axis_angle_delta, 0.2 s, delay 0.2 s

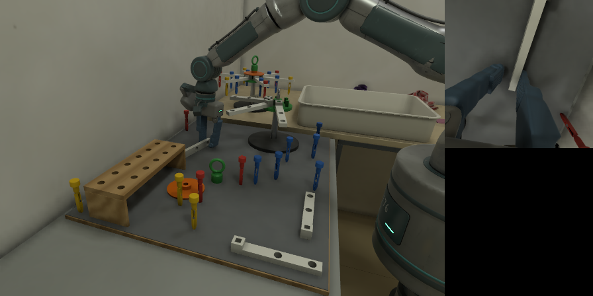R 698 -226 25, 3 -1 -100, 92 -39 3, 29. Base. Camera 485 648 409, 15 -90 -41, -98 -18 3

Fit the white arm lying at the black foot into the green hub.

position: 0.0 0.0 0.0; rotation: -0.92 -0.29 -0.26 0.1; gripper: 0.0
base: 0.0 0.0 0.0
